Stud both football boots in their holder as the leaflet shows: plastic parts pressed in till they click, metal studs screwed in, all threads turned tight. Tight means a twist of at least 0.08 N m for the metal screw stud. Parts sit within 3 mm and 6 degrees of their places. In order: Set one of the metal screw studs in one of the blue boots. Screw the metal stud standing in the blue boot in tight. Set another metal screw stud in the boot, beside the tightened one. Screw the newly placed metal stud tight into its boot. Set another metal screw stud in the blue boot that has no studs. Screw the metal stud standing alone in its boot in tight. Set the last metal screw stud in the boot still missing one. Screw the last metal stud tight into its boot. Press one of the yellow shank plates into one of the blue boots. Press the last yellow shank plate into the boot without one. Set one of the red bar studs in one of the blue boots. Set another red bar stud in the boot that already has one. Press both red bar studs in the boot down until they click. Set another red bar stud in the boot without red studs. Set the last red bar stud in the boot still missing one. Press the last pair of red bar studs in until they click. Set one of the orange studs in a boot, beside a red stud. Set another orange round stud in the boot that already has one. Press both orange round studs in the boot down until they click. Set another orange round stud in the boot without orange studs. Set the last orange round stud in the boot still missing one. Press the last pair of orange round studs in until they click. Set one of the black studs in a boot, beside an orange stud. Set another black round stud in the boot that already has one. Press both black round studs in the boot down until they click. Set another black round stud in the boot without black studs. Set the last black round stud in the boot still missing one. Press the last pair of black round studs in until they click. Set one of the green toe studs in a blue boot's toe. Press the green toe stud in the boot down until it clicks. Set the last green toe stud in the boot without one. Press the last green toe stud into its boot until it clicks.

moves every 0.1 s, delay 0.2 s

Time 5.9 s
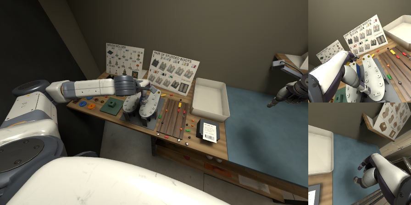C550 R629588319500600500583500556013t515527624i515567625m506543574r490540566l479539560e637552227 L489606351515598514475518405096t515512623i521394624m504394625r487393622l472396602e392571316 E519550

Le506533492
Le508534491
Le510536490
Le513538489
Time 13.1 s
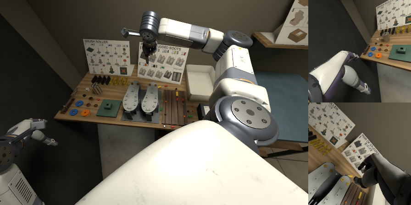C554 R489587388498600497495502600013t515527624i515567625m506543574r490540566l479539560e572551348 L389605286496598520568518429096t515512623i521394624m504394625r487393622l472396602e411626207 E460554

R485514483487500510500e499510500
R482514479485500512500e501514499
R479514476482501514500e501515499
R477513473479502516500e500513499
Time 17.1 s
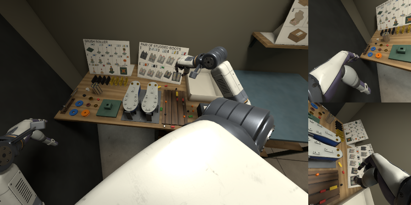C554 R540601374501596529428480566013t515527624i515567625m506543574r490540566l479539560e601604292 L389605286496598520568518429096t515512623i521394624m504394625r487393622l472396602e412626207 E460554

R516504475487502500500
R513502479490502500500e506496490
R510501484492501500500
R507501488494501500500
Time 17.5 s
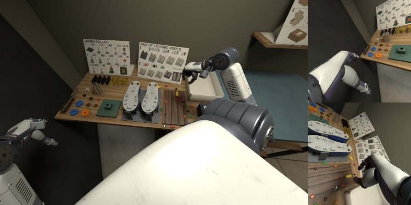C554 R548604361500600509431494572013t515527624i515567625m506543574r490540566l479539560e603604285 L389605286496598520568518429096t515512623i521394624m504394625r487393622l472396602e412626207 E460554

R504501493
hold
hold
hold
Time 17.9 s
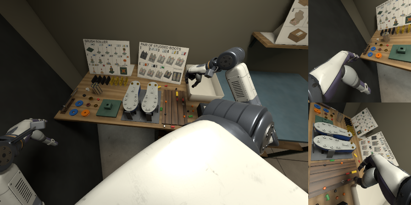C554 R551604355499600500432499574013t515527624i515567625m506543574r490540566l479539560e604603283 L389605286496598520568518429096t515512623i521394624m504394625r487393622l472396602e411626207 E460554

R503511504498496502500
R506525507495492504500
R508543511493488506500
R509555514492486506500
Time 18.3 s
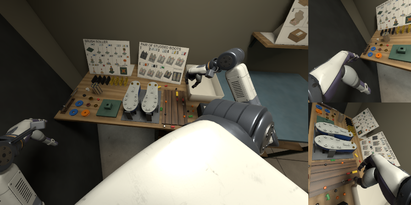C554 R552608356497600497429500570013t515527624i515567625m506543574r490540566l479539560e604604282 L389605286496598520568518429096t515512623i521394624m504394625r487393622l472396602e412626207 E460554

R509563515492486506500
R509565514492487506500
R508564513492487505500
R508561513492487505500
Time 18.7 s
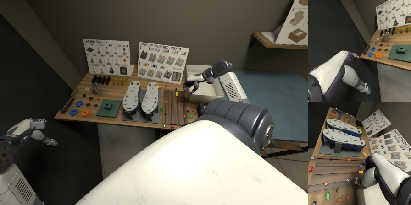C554 R555628360491599486418501558013t515527624i515567625m506543574r490540566l479539560e602606282 L389605286496598520568518429096t515512623i521394624m504394625r487393622l472396602e411626207 E460554

R506550510493489504500
R505537507495492503500
R502519503498496501500
hold
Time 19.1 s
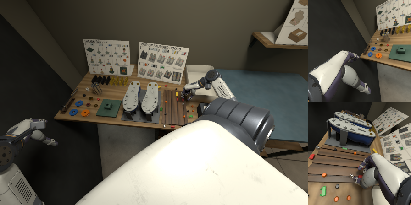C554 R557650364488596474410500544013t515527624i515567625m506543574r490540566l479539560e599608288 L389605286496598520568518429096t515512623i521394624m504394625r487393622l472396602e411626207 E460554

R500500500
hold
hold
R497502495506503497500
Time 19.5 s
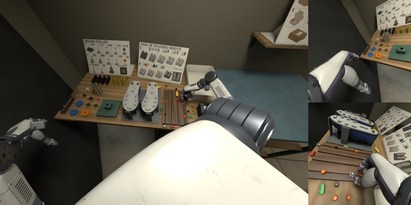C554 R558653365488596473409500542013t515527624i515567625m506543574r490540566l479539560e598608291 L389605286496598520568518429096t515512623i521394624m504394625r487393622l472396602e411626207 E460554

R494503489511507494500
R494504486515510492500
R495505489517510492500
R497512494514508493500
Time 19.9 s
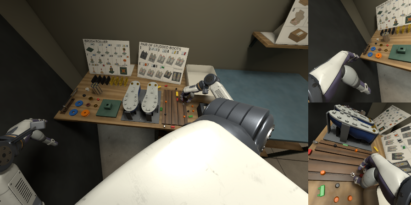C554 R556654363492598482412501547013t515527624i515567625m506543574r490540566l479539560e598610285 L389605286496598520568518429096t515512623i521394624m504394625r487393622l472396602e411626207 E460554

R498518497509506495500
R499519499504503497500
R499515499
R500509499
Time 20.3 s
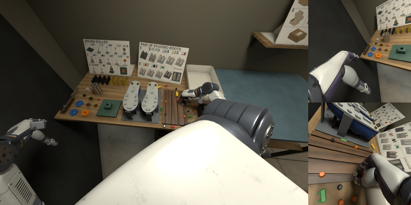C554 R556659361500600499417500556013t515527624i515567625m506543574r490540566l479539560e596613272 L389605286496598520568518429096t515512623i521394624m504394625r487393622l472396602e412626207 E460554

R500504500
hold
hold
hold
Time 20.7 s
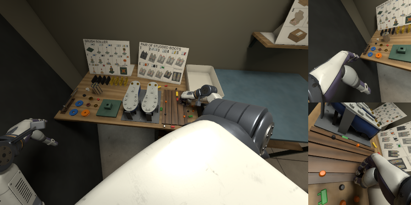C554 R556662361500600500417500556013t515527624i515566625m506543574r490540566l479539560e595614271 L389605286496598520568518429096t515512623i521394624m504394625r487393622l472396602e412626207 E460554

Rt500506500i500496500
hold
Rt500506500i500496500
Rt500505500i500496500
Rt499505500i500495500
Rt499500500i500495500
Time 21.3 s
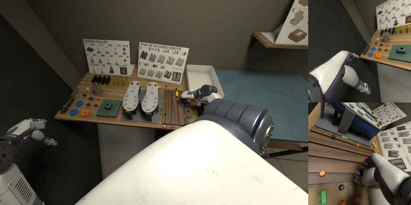C554 R556662361500600500417500556007t515532625i515564625m506543574r490540566l479539560e595614271 L389605286496598520568518429096t515512623i521394624m504394625r487393622l472396602e412626207 E460554

R500501500t500503499i500498499
Rt501507498i501494498m500500499r500500499l500500499
Rt501512496i501491497m500500497r500500497l501500497
Rt502514496i502489497
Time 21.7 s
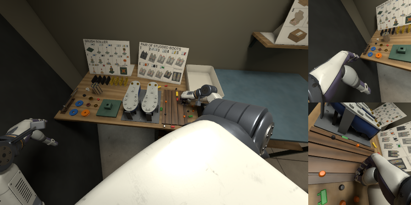C554 R556662361500600500417500556005t515532625i515561626m506543574r490540566l479539560e595614271 L389605286496598520568518429096t515512623i521394624m504394625r487393622l472396602e412626207 E460554

Rt501512496m500500497r500500497l501501497
Rm500500497r500500497l501500497
Rm500500497r500500497l500500498
Rm500500497r500500497l500500498
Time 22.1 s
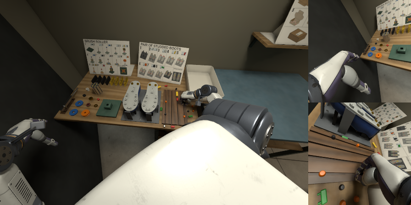C554 R556662361500600500417500556002t515535624i516561626m506544571r490540563l479539557e595614271 L389605286496598520568518429096t515512623i521394624m504394625r487393622l472396602e411626207 E460554

hold
R500500500m500500497r500500497l500501498
R500494500
R499488500m500500497r500501498l500501498
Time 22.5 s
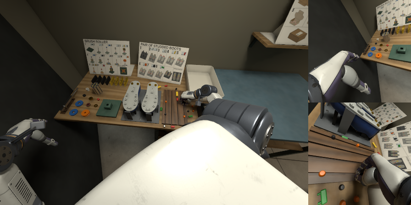C554 R556662361500600500417500556002t515535624i516561626m506544568r491540560l479540554e595614271 L389605286496598520568518429096t515512623i521394624m504394625r487393622l472396602e411626207 E460554

R493481503
R484479505i501488496m500501498r499501499l500501499
R471475509
R459472513500501500500
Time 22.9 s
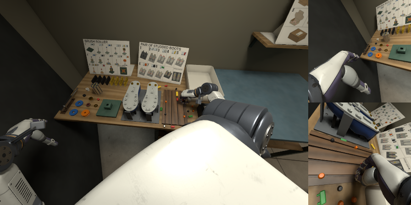C554 R554657362500600500417500556002t515535624i516561626m506544564r491541557l479541552e596614272 L389605286496598520568518429096t515512623i521394624m504394625r487393622l472396602e411626207 E460554

R450469516m500500499r500501499l500501499
R444469518e483505542
R442470519
R441471519500501501500
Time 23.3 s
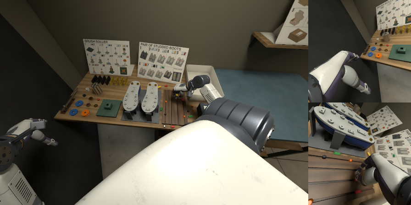C554 R538646367501600500418501557003t515535624i515561626m507545563r490542556l478542551e594614282 L389605286496598520568518429096t515512623i521394624m504394625r487393622l472396602e411626207 E460554

R441472519
R439473520
R439475520e458500547
R439477520e453499543
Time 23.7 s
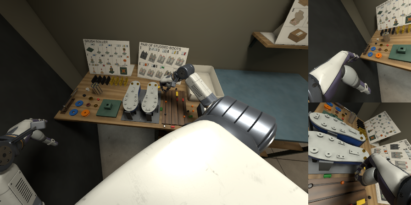C554 R515635374500600499418500557003t515535624i515561626m507545563r490542556l478542551e585615300 L389605286496598520568518429096t515512623i521394624m504394625r487393622l472396602e411626207 E460554

R438480519501501500500e449498538
R437481520e446495536
R438484520e443494531
R437488520500501501500
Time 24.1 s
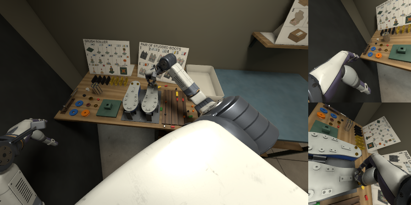C554 R491627382501600500419501558003t515535624i515561626m507545563r490542556l478542551e568614318 L389605286496598520568518429096t515512623i521394624m504394625r487393622l472396602e411626207 E460554

R437498520
R441508518
R458519513
R476524507
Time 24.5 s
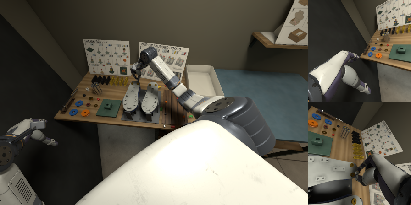C554 R466623391500600499419501559003t515535624i515561626m507545563r490542556l478542551e545611330 L389605286496598520568518429096t515512623i521394624m504394625r487393622l472396602e411626207 E460554

R492519503
hold
hold
hold
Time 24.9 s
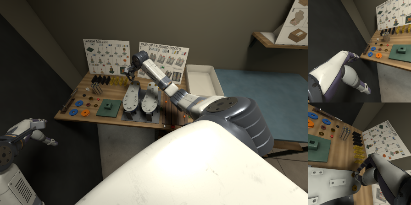C554 R457630394500600500419500559003t515535624i515561626m507545563r490542556l478542551e535610330 L389605286496598520568518429096t515512623i521394624m504394625r487393622l472396602e411626207 E460554

hold
R500502500501500500500
R501504499501500501500
R502506498502501502500
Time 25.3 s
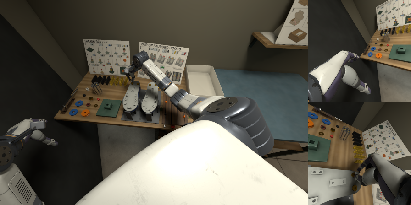C554 R457630394500600500419500559003t515535624i515561626m507545563r490542556l478542551e535610330 L389605286496598520568518429096t515512623i521394624m504394625r487393622l472396602e412626207 E460554

R502506498
R501506499
R500504500
R499503500
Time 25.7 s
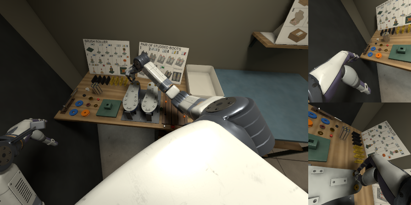C554 R458633393498600502420497559003t515535624i515561626m507545563r490542556l478542551e537612329 L389605286496598520568518429096t515512623i521394624m504394625r487393622l472396602e411626207 E460554

hold
R499501500
R499500501
R500500501
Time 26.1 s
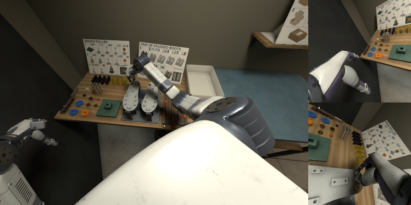C554 R458634393498600502420497559003t515535624i515561626m507545563r490542556l478542551e537612328 L389605286496598520568518429096t515512623i521394624m504394625r487393622l472396602e411626207 E460554

R501500500
R502500499
hold
R500501500t501510497i502488496r500501500
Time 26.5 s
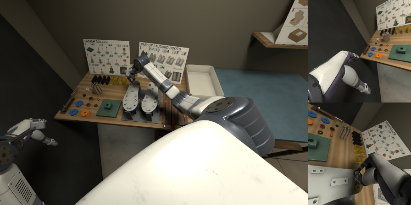C554 R458634393498600502420497559003t515535624i515561625m507545563r490542556l478542551e537612328 L389605286496598520568518429096t515512623i521394624m504394625r487393622l472396602e412626207 E460554

hold
hold
hold
R500501500500519500500
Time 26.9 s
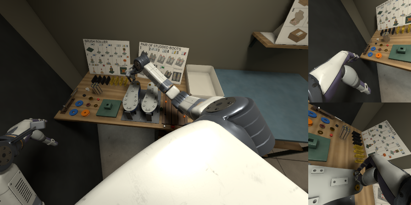C554 R458634393498600502420497559003t515535624i515561625m507545563r490543556l478542551e537612328 L389605286496598520568518429096t515512623i521394624m504394625r487393622l472396602e411626207 E460554

R500501500499538501500
R499502499499551501500
R499501500499553501500
R499502500499553500500
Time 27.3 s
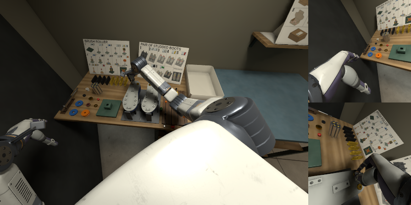C554 R458634393498600502442497581003t515535624i516560625m507545563r490543556l478542551e535615326 L389605286496598520568518429096t515512623i521394624m504394625r487393622l472396602e411626207 E460554

R499502500499552500500e463495494
R500502499499552500500e468486505
R500502500499553500500e465481508
R500502500499553500500
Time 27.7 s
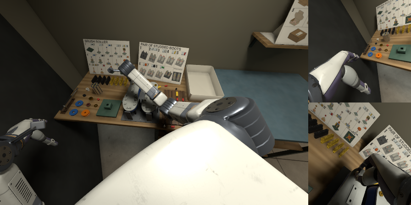C554 R457634393497600501508499600003t515535624i516560625m507545563r490543556l478542551e521617321 L389605286496598520568518429096t515512623i521394624m504394625r487393622l472396602e412626207 E460554

R500502500499552500500
R500502500499553500500
R500502500499549500500
R500502500499533500500
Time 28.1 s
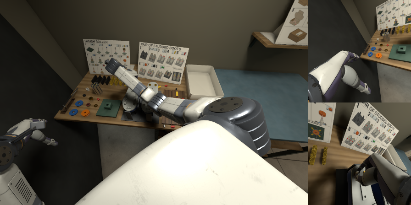C554 R457634394497600502570500571003t515534624i516560625m507545563r490543556l478542551e505609323 L389605286496598520568518429096t515512623i521394624m504394625r487393622l472396602e411626207 E460554

hold
hold
hold
R500501500t501506499i501495499
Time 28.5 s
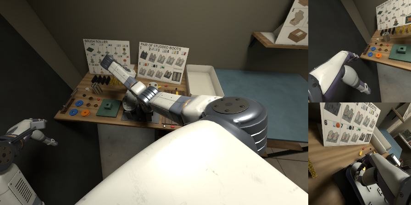C554 R457634393498600503592501539003t515534624i516559625m507545563r490543556l478542551e493598324 L389605286496598520568518429096t515512623i521394624m504394625r487393622l472396602e412626207 E460554

Rt499500500i500500501
R500500500t500498500i500502500
R500500500500496500500t500496499i500504499
R500500501500477500500
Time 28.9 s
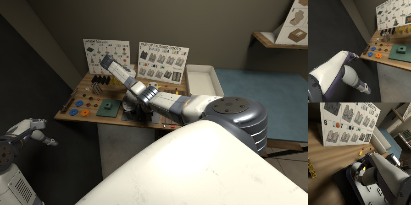C554 R457634393498600502592501540005t515533625i516561626m507545563r490543556l478542551e493598324 L389605286496598520568518429096t515512623i521394624m504394625r487393622l472396602e411626207 E460554

R500500501499456500500t500498500e539533497
R501500500499443500500t500498500i499500500m500499503r500499502l500499501
R501500500500440500500i499500501m500499506r500499504l501497503
R501501500500440500500i499501501l501497505
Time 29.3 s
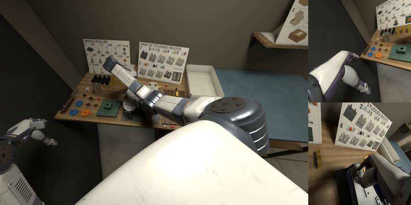C554 R457634394498600501571501571010t515529624i516564625m507545563r490543556l478542551e500605323 L389605286496598520568518429096t515512623i521394624m504394625r487393622l472396602e412626207 E460554

R500500501500440500500r500499506e556513507
R499500501500439500500m500500502r500499505l500500505
R500499501500439501500m500500502r500499505
R500500500500439501500m500500502r500500502
